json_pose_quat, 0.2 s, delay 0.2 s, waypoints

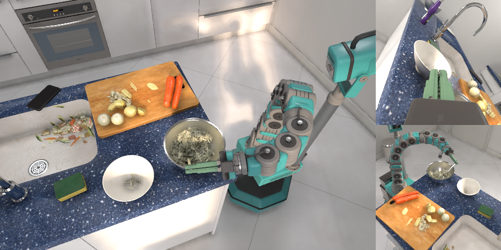R 582 241 1000, 93 -31 -17, -15 -78 61, 1. Camera 711 583 1695, -21 -57 -79, -94 35 0
{"arm": {"position": [0.582, 0.241, 1.000], "rotation": [0.306, 0.754, 0.133, 0.566], "gripper": 0.001}}

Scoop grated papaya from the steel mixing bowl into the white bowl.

{"arm": {"position": [0.581, 0.232, 0.987], "rotation": [0.337, 0.749, 0.162, 0.548], "gripper": 0.000}}
